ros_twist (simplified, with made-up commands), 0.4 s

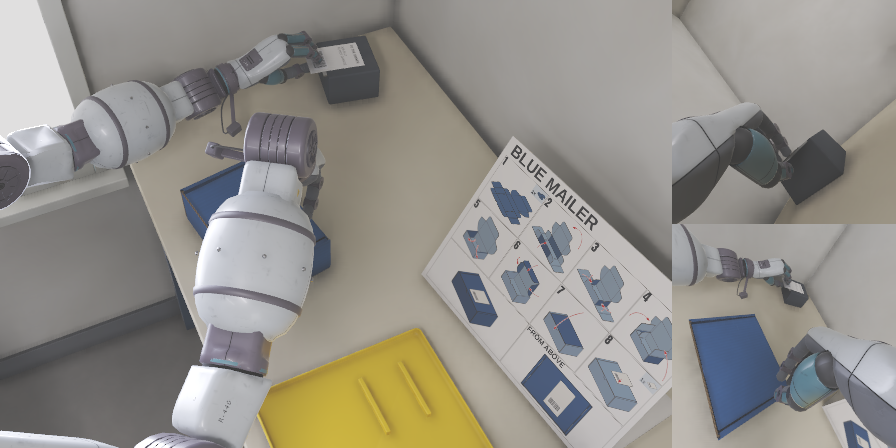R 733 -52 157, -13 -9 -99, 82 55 -16, 10, tips 22 43 154, 30 73 155, 6 73 155. L 1027 322 78, 87 3 -50, -50 20 -84, 7, tips 21 -44 153, 30 -74 155, 6 -69 155. Base. Camera 290 -752 1141, 38 51 -77, 80 -60 0

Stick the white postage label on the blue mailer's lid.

right_twist: {linear: {x: 0.000, y: 0.000, z: 0.000}, angular: {x: 0.00, y: 0.00, z: 0.00}}
right_gripper: {position: 0.010}
right_thumb: {thumb_x: 0.000, thumb_y: 0.000, thumb_z: 0.000}
right_index: {index_x: 0.000, index_y: 0.000, index_z: 0.000}
right_middle: {middle_x: 0.000, middle_y: 0.000, middle_z: 0.000}
left_twist: {linear: {x: 0.000, y: 0.000, z: 0.000}, angular: {x: 0.00, y: 0.00, z: 0.00}}
left_gripper: {position: 0.000}
left_thumb: {thumb_x: 0.000, thumb_y: -0.012, thumb_z: 0.000}
left_index: {index_x: 0.000, index_y: 0.000, index_z: 0.001}
left_middle: {middle_x: 0.000, middle_y: -0.001, middle_z: 0.000}
cmd_vel: {linear: {x: 0.000, y: 0.000}, angular: {z: 0.000}}
